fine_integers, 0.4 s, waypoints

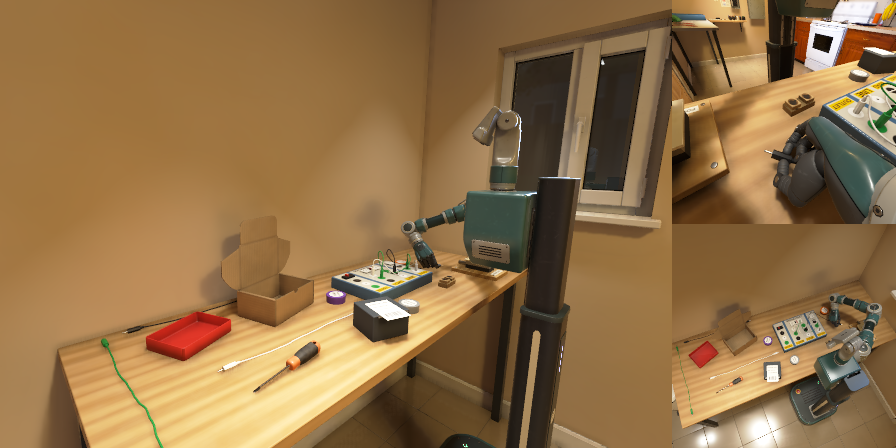R 391 -303 22, -42 -35 -84, -64 77 0, 0, tips 18 36 105, 18 58 107, 6 43 65, -10 40 59, -21 40 53. Base. Camera -283 1063 453, 69 -71 -16, -72 -70 2
39130,-30343,2160,8819,-24339,2637,0,1783,3579,10542,1849,5798,10674,645,4335,6536,-976,4043,5903,-2134,4008,5340,0,0,0

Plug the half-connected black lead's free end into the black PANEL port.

39102,-30345,2322,8800,-24313,2621,0,1862,4329,10241,1948,5091,10375,645,4435,6336,-976,4191,5615,-2121,4080,5203,-5,1,0
